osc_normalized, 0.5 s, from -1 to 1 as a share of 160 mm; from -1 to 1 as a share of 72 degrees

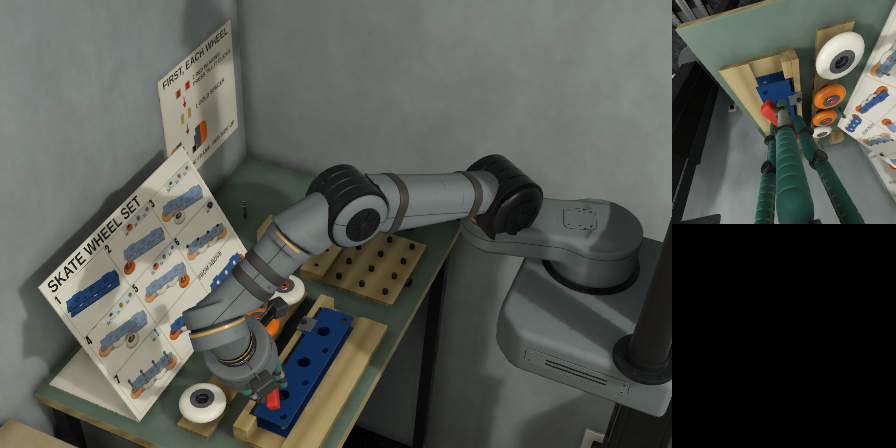R 478 311 116, 0 -42 -91, 86 46 -21, 30. Base. Camera -27 1135 1304, 32 -68 -66, -90 -43 1

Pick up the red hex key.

[0.002, -0.010, -0.026, -0.010, 0.003, 0.001, 1.00, 0.000, 0.000, 0.000]
